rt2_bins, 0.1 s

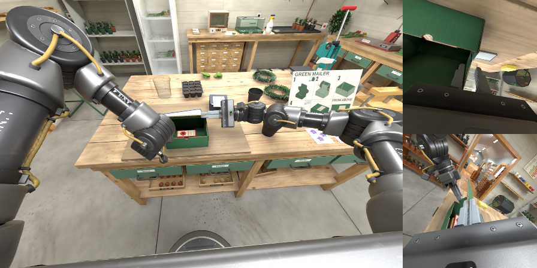R 560 -48 230, 6 100 -6, 67 0 74, 2. L 561 134 142, 82 -1 -58, -1 100 -2, 25. Base. Camera 129 -7 585, 68 -5 -74, -7 -100 0

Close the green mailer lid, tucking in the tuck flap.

0 126 129 125 129 109 128 254 127 136 132 112 141 137 174 128 128 128
